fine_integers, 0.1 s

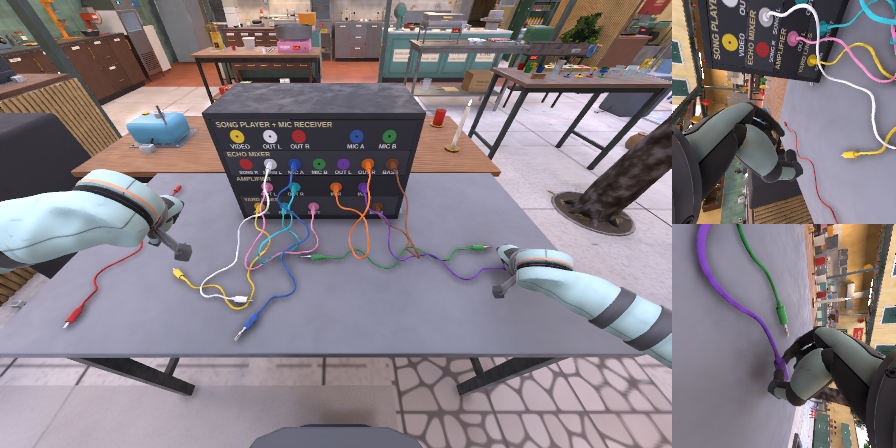R 506 -455 20, 6 -53 -85, 100 3 5, 4, tips 15 27 90, 16 49 91, 5 37 54. L 475 333 198, 6 53 -84, -100 4 -5, 14, tips 14 -21 90, 14 -58 92, 5 -36 62. Base. Head 0 35. Camera 176 -1 520, 70 0 -71, 0 -100 0
50601,-45530,1965,18745,18932,-4816,382,1491,2657,9012,1584,4859,9140,532,3739,5434,47508,33269,19774,-18604,18974,4854,1386,1424,-2077,9045,1408,-5815,9181,520,-3632,6200,0,0,0,0,6092

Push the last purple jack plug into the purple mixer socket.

50781,-44606,5854,18423,19193,-4720,0,1638,4008,8365,1825,3562,8390,532,3797,5321,47487,33289,19776,-18606,18975,4849,1361,1456,-2147,9061,1410,-5808,9186,522,-3689,6136,3,1,0,-21,6084
